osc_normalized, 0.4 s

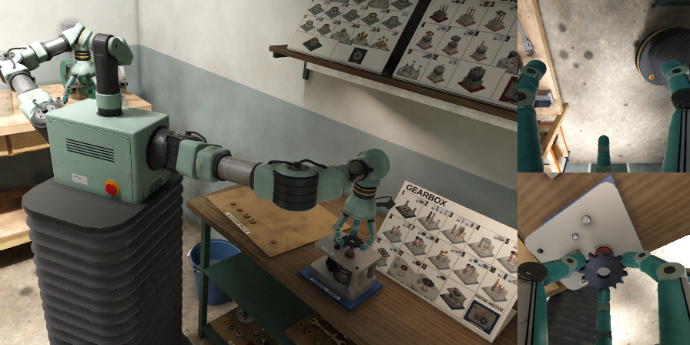R 150 -695 177, 0 1 -100, -100 -2 0, 51, tips 0 -34 146, 30 16 146, -29 17 146. L 460 449 321, 0 0 -100, 0 -100 0, 142, tips 0 82 147, 71 -41 147, -71 -41 147. Base. Camera -868 -699 842, 86 25 -44, 32 -94 9

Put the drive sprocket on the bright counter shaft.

[0.000, -0.005, -0.110, -0.004, -0.007, 0.000, 0.49, 0.000, 0.000, 0.000, 0.000, 0.000, 0.000, 0.000, 0.000, 0.000, 0.001, -0.002, 0.001, 0.000, 0.000, 0.000, -1.00, 0.000, 0.000, 0.000, 0.000, 0.000, 0.000, 0.000, 0.000, 0.000, 0.000, 0.000, 0.000]
